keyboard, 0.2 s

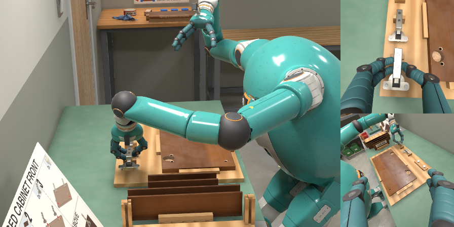R 74 493 1973, -28 61 -74, -89 13 44, 126, tips 0 -75 146, 12 74 147, -12 74 147. L -141 714 1545, -3 85 52, 100 1 5, 12, tips 0 15 144, 12 -14 146, -12 -14 146. Base. Camera 1585, -1 36 93, 100 3 0

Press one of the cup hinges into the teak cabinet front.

L> d2 r7 w2 q5 x12
